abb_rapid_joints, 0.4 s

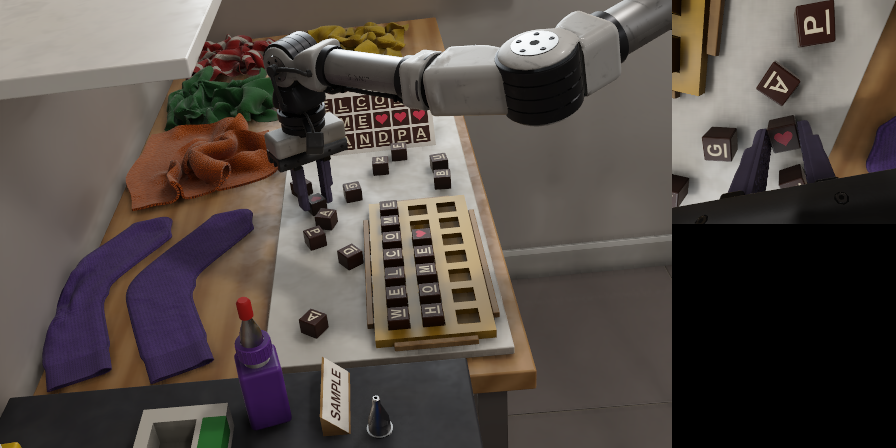R joints -49 79 90 76 101 88 23, 832 112 35, 0 1 -100, 77 64 0, 28. Torso joints 687. Camera 485 1137 671, 25 -81 -54, -97 -22 -12
MoveAbsJ [-49.2,79.4,90.3,76.4,100.6,87.7,22.7], vmax, fine, tool0;
g_MoveTo 27.8;
Set_torso [687.5];

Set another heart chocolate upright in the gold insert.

MoveAbsJ [-49.4,79.9,90.0,76.8,100.3,88.1,22.8], vmax, fine, tool0;
g_MoveTo 22.4;
